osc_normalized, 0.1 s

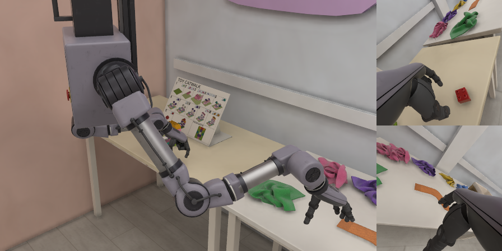R 592 -426 196, 0 0 -100, 100 0 0, 96, tips 15 -12 123, 26 105 124, 5 106 125, -16 106 122, -40 102 103. L 370 322 55, 0 0 -100, -99 15 0, 30, tips 15 -15 124, 23 -78 126, 5 -43 74, -11 -40 66, -27 -38 59. Base. Camera -97 -1171 910, 29 86 -41, 95 -32 1

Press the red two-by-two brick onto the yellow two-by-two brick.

[0.000, 0.000, 0.000, 0.000, 0.000, 0.000, -1.00, 0.000, 0.000, 0.000, 0.000, 0.000, 0.000, 0.000, 0.000, 0.000, 0.000, 0.000, 0.000, 0.000, 0.000, 0.000, -0.008, -0.054, -0.051, 0.008, -0.002, -0.018, 0.36, 0.000, 0.000, 0.000, 0.000, 0.000, 0.000, 0.000, 0.000, 0.000, 0.000, 0.000, 0.000, 0.000, 0.000, 0.000, 0.000, 0.000, 0.000]
